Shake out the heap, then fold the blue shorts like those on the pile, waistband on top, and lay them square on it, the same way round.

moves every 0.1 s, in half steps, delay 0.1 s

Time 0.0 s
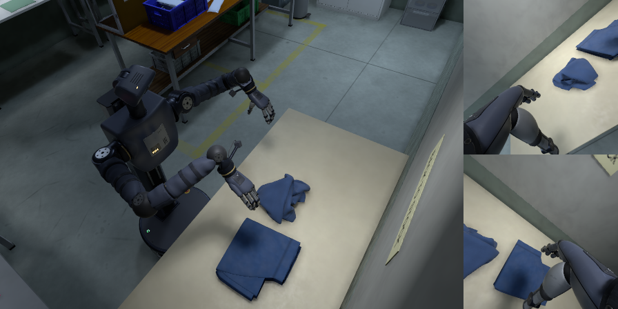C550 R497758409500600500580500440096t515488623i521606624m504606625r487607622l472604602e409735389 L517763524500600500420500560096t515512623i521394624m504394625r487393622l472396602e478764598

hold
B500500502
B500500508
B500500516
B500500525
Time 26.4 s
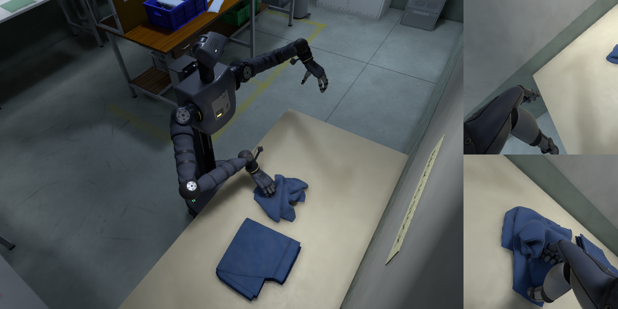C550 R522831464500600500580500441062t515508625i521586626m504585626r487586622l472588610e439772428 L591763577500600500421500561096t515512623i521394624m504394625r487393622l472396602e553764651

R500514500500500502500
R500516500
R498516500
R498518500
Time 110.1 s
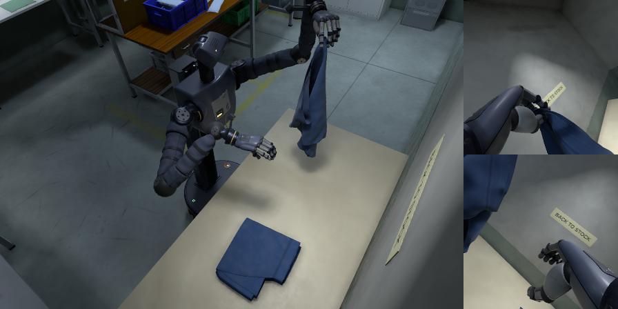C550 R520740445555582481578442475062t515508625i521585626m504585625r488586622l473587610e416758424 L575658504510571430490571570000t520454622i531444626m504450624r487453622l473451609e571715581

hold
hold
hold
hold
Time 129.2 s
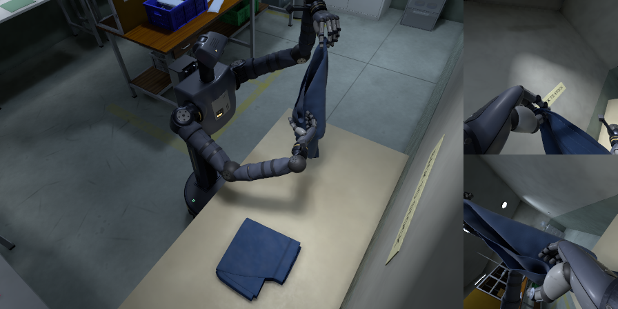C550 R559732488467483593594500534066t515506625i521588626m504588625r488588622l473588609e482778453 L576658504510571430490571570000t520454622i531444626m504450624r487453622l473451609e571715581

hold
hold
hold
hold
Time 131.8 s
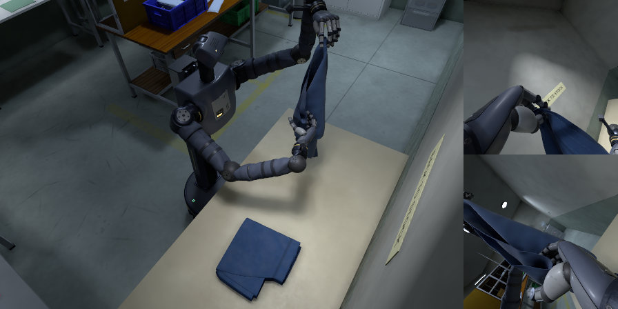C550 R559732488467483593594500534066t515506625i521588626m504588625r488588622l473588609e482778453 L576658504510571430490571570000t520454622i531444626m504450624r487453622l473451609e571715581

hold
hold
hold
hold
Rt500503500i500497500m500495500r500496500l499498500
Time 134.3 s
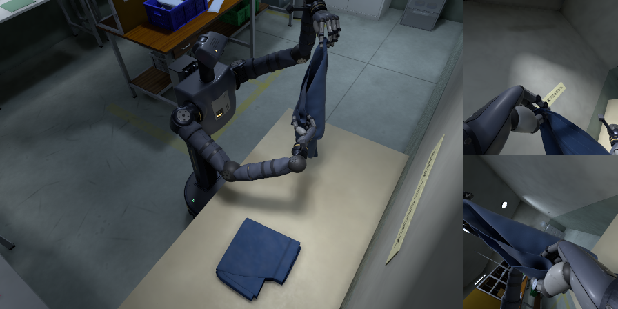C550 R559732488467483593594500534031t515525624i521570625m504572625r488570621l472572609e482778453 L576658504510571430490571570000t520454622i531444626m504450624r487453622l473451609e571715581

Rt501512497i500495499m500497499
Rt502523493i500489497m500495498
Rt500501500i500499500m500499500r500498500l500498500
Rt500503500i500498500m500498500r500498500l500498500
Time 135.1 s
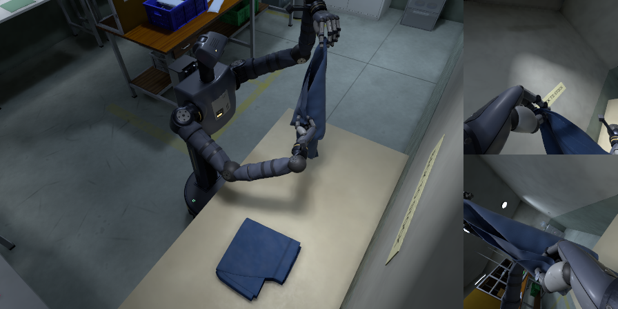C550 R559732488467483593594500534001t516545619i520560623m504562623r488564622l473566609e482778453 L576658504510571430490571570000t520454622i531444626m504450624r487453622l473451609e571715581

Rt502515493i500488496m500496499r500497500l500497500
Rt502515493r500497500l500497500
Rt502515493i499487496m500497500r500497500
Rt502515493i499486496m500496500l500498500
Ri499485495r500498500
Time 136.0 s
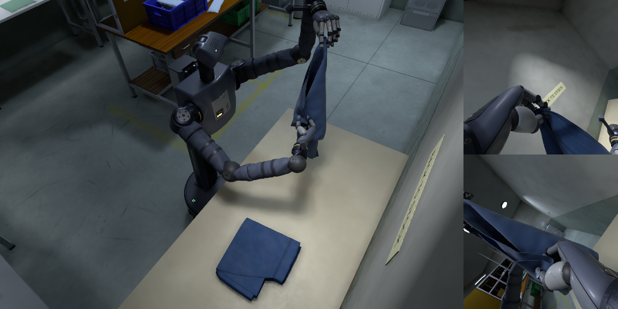C550 R559732488467483593594500534000t516547620i520561625m504557624r488557622l473559609e482778453 L576658504510571430490571570000t520454622i531444626m504450624r487453622l473451609e571715581

Rm500495498
Ri498482494m500494498
Rt502519490i498482493r500499500l500499500
Ri498481493l500498500
Rt502520490m500494498r500498500
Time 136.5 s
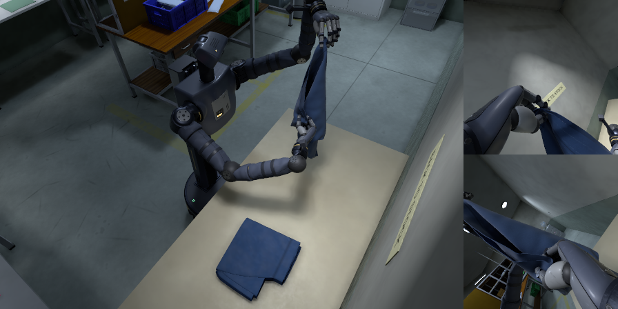C550 R559732488467483593594500534000t516547621i521561626m504557624r488555622l473557609e482778453 L576658504510571430490571570000t520454622i531444626m504450624r487453622l473451609e571715581

hold
hold
Rt503521489i499480492m501493497
Rl500499500
hold
Rm500493497
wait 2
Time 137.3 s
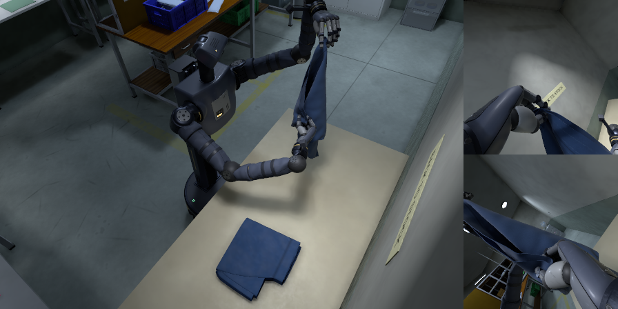C550 R559732488467483593594500534000t516547621i521561626m504557624r488553622l473555609e482778453 L576658504510571430490571570000t520454622i531444626m504450624r487453622l473451609e571715581

hold
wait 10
R496494498490506497500 L500500504500496500500
R495488494480514494500 L501502508502494500500
R491484491478516494500 L503502512502492500500
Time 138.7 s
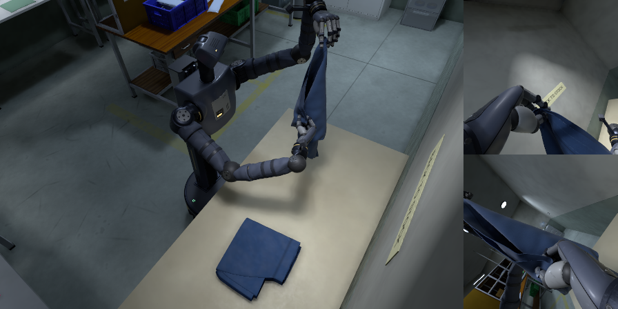C550 R558732488468486594595500532000t516547621i521561626m504557624r488553622l473555609e482778453 L576658504511571430489571570000t520454622i531444626m504450624r487453622l473451609e571715581

R489484491476514494500 L503500514500492500500
R489482489476514494500 L505502514500494500500
R489480487477514492500 L507504517500494500500
R489480487477514492500 L509504517502494500500
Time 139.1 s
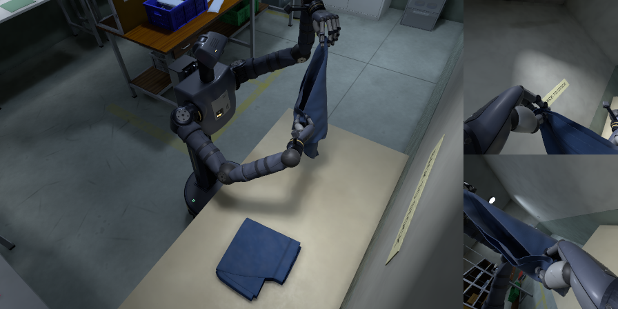C550 R557729486479504598598500521000t516547621i521561626m504557625r488553622l473555609e478773447 L577659506514571431485570570000t520454622i531444626m504450624r487453622l473451609e572716583

R489478487478516494500r500499500 L507504517502494500500
R487478487478516494500 L506504519500492500500e502502522
R485476487477514492500 L508506521500492500500
R487476487477514492500 L508506523502494500500
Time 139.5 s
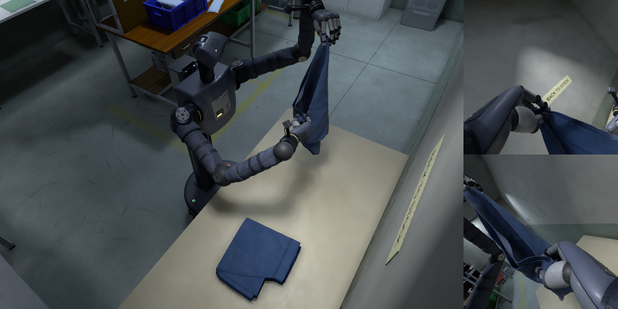C550 R555725483491521597600498510000t516548621i521561626m504557625r488553622l473555609e474768441 L579660510518572433481570569000t520454622i531444626m504450624r487453622l473451609e572717587

R489476487476514494500 L508506521502494500500
R487476485476514494500 L508504519500494500500
R487474487478514494500 L510506519500492500500
R487474489478514494500 L510506521502492500500
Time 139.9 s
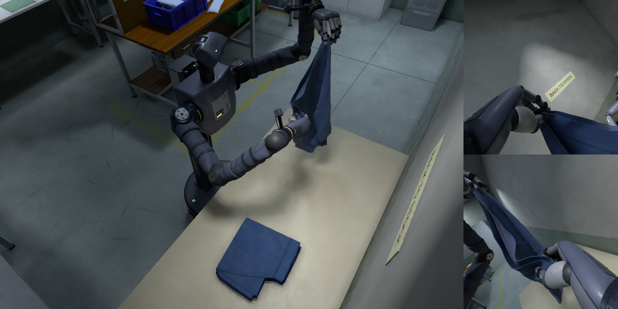C550 R553721480503539592600493500000t516548621i521561626m504557625r488552622l473555609e470761437 L581662515521572434478569569000t520454622i531444626m504450624r487453622l473451609e573718591

R489476489477514492500 L510506521502494500500
R491476489477514492500 L508506521500494500500
R491476491476516494500 L508508519500494500500
R491476493476516494500 L509508517502492500500
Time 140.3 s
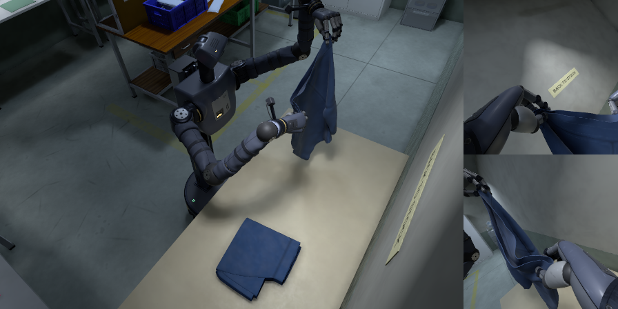C550 R551716476515554583599487490000t516548621i521561626m504557625r488553622l473555609e467754433 L584663519525573436474569568000t520454622i531444626m504450624r487453622l473451609e574719594

R492478495477514492500 L509508517502492500500
R494476498479514492500 L509510515500494500500
R496474500478514494500 L509514515500494500500
R498474500476514494500 L511516515502494500500
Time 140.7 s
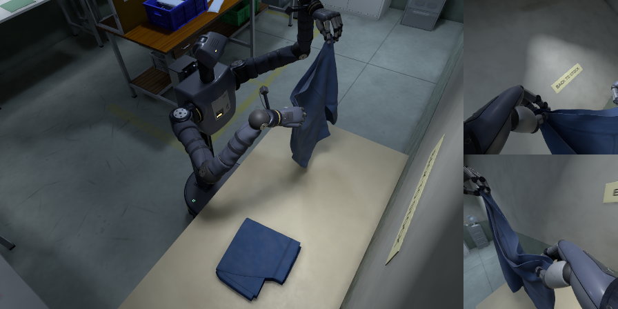C550 R550712475527566570596480482000t516548621i521561626m504557625r488553622l473555609e464747432 L586666523528573438470568567000t520454622i531444626m504450624r487453622l473451609e574721597

R500474502476514494500 L511518515502494500500
R500472502477516492500 L511520513502492500500
R498470500477516492500 L511520513502492502500
R498470500478514494500 L511522513502494502500
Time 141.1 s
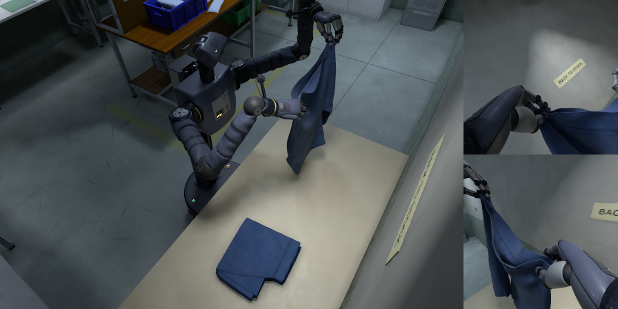C550 R551706474538576553593471476000t516548621i521561626m504557625r488553622l473555609e463739431 L589670526531574440466567566000t520454622i531444626m504450624r487453622l473451609e575724600

R500472500478514494500m501492496 L513522513500494500500
R500472502477514492500 L513522513500494500500
R500472502477514492500 L513524515502492500500
R500472502476514494500 L509524513502492500500
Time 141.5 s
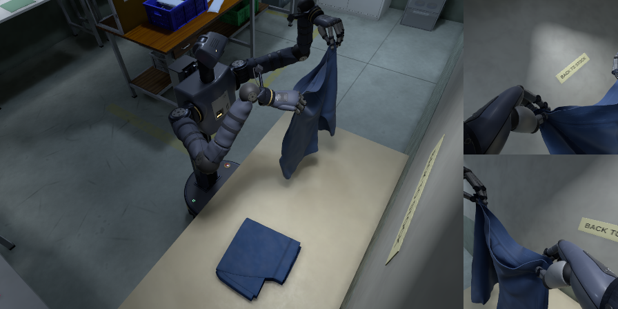C550 R551700473547581535588462472000t516548621i521561626m504557625r488552622l473555609e463731433 L592675529533575442462567564000t520454622i531444626m504450624r487453622l473451609e576728604

R500472502476516494500 L509522511502494502500
R500474502477516492500 L511520511502494500500
R500476502477514492500 L511522513502494500500
R500476502478514494500 L509522511502494500500
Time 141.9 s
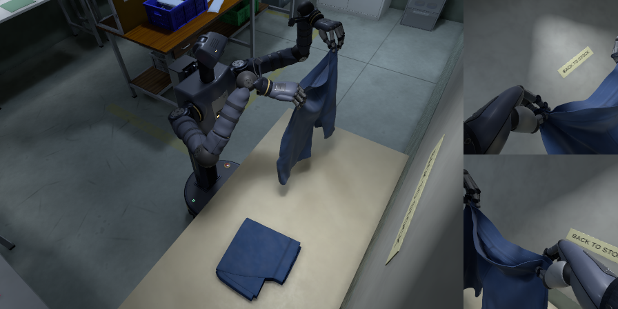C550 R552695473554583514582452469000t516548621i521561626m504557625r488552622l473555609e463724435 L595681531536575445459566563000t520454622i531445626m504450624r487453622l473451609e576732608

R500478504478514494500 L507518509502494500500
R500482502477514492500 L507516509500492502500
R500484502477514492500 L507514509500492502500
R500486502476516494500 L505512506502494500500
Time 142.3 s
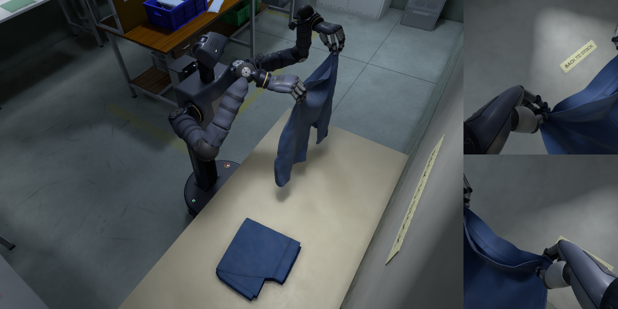C550 R552690473558581494576443470000t516548621i522561626m504557625r488552622l473555609e463717437 L597685534538576448455565561000t520454622i530445626m504450624r487453622l473451609e576735611

R498488504478514494500 L504510504502494500500
R498492504486508495500 L502506504
hold
hold
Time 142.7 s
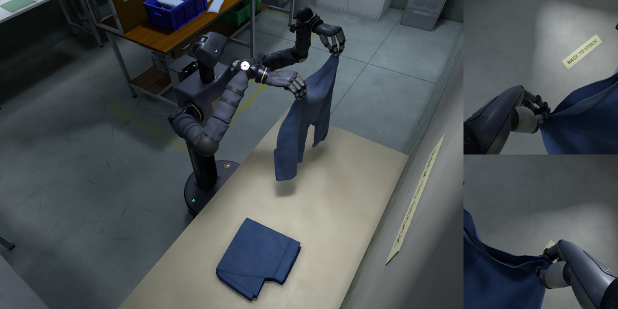C550 R552687473561576477571435472000t516548621i522561626m504557625r488552622l473555609e463713439 L598688535540577450452564560000t520454622i530445626m504450624r487453622l473451609e576736613

hold
hold
hold
hold
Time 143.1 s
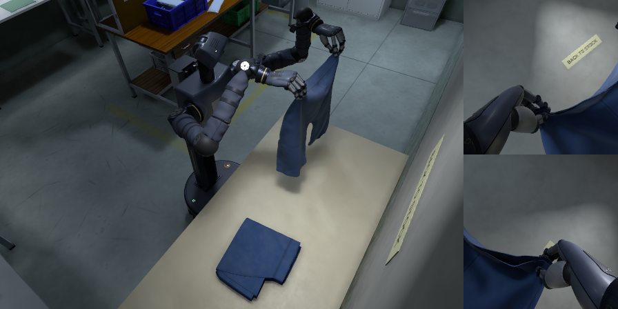C550 R552687472561576476571435472000t516548621i522561626m504557625r488552622l473555609e463713439 L598688535540577450452564560000t520454622i530445626m504450624r487453622l473451609e576736613

hold
hold
hold
L498498502
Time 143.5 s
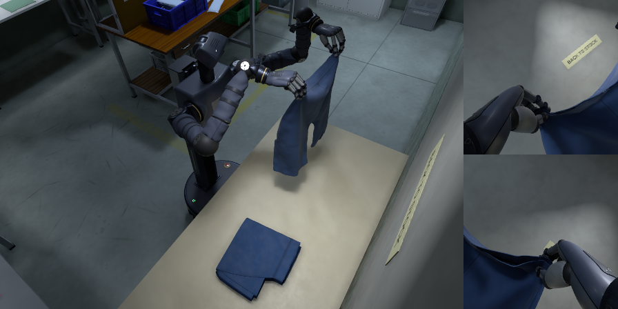C550 R552687472561576477571435472000t516548621i522561626m504557625r488552622l473555609e463713439 L598688535540577450452564560000t520454622i530445626m504450624r487453622l473451609e576736613

hold
hold
L500498500
hold
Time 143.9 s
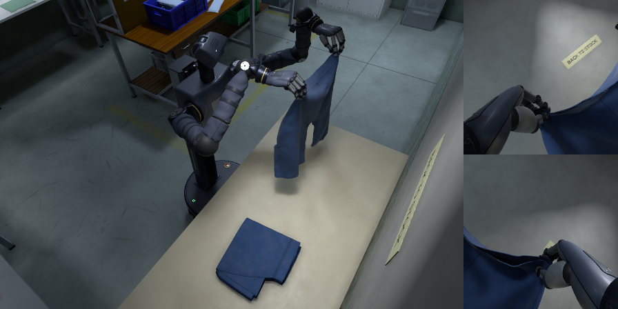C550 R552687472561576477571435472000t516548621i522561626m504557625r488552622l473555609e463713439 L598687535540577450452564560000t520454622i530445626m504450624r487453622l473451609e576736613

hold
hold
hold
hold
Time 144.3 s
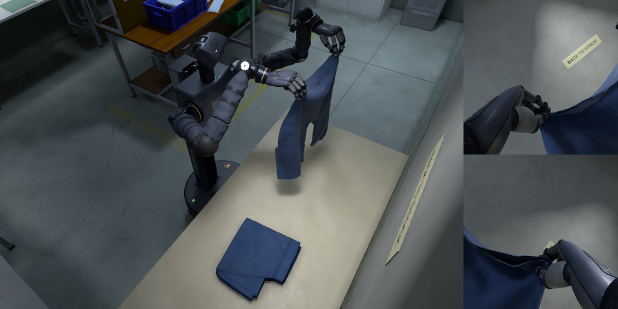C550 R552687472561576477571435472000t516548621i522561626m504557625r488552622l473555609e463713439 L598687535540577450452564560000t520454622i530445626m504450624r487453622l473451609e576736613

hold
hold
hold
hold
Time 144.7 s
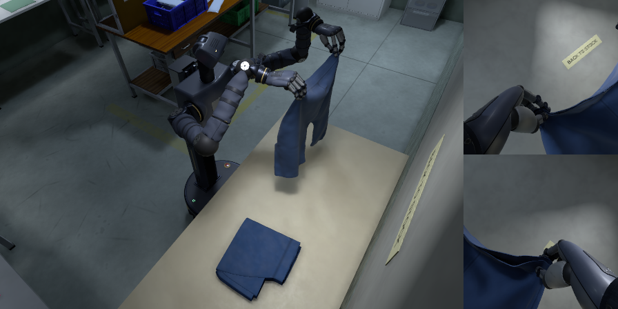C550 R552687472561576477571435472000t516548621i522561626m504557625r488552622l473555609e463713439 L598687535540577450452564560000t520454622i530445626m504450624r487453622l473451609e576736613

hold
hold
hold
hold
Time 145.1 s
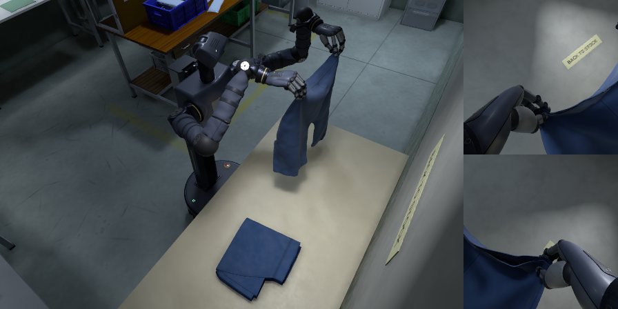C550 R552687472561576477571435472000t516548621i522561626m504557625r488552622l473555609e463713439 L598687535540577450452564560000t520454622i530445626m504450624r487453622l473451609e576736613

hold
hold
hold
hold
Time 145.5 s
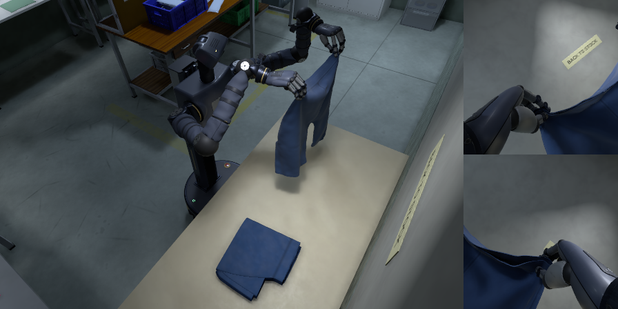C550 R552687472561576477571435472000t516548621i522561626m504557625r488552622l473555609e463713439 L598687535540577450452564560000t520454622i530445626m504450624r487453622l473451609e576736613

hold
hold
hold
hold
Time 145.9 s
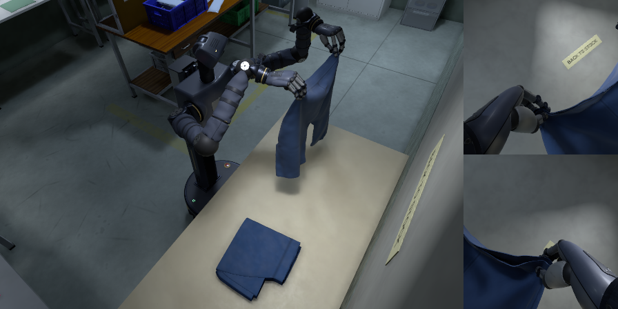C550 R552687472561576477571435472000t516548621i522561626m504557625r488552622l473555609e463713439 L598687535540577450452564560000t520454622i530445626m504450624r487453622l473451609e576736613

hold
hold
hold
hold
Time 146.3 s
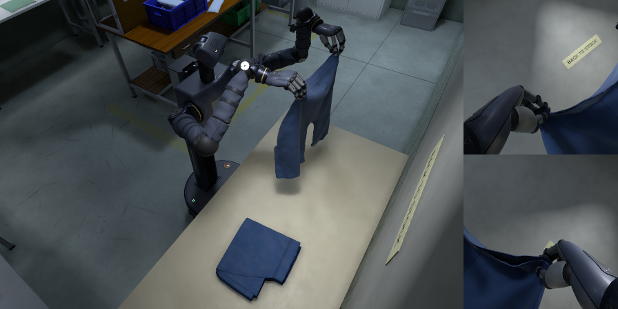C550 R552687472561576477571435472000t516548621i522561626m504557625r488552622l473555609e463713439 L598687535540577450452564560000t520454622i530445626m504450624r487453622l473451609e576736613

hold
hold
hold
hold
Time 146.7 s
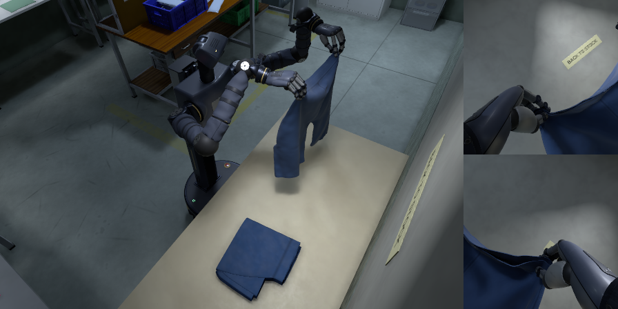C550 R552687472561576477571435472000t516548621i522561626m504557625r488552622l473555609e463713439 L598687535540577450452564560000t520454622i530445626m504450624r487453622l473451609e576736613

hold
hold
hold
hold
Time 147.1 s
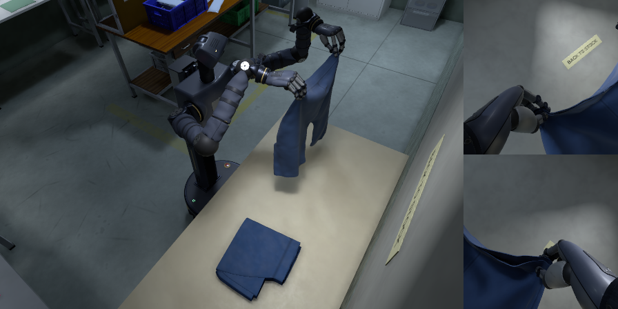C550 R552687472561576477571435472000t516548621i522561626m504557625r488552622l473555609e463713439 L598687535540577450452564560000t520454622i530445626m504450624r487453622l473451609e576736613

hold
hold
hold
hold
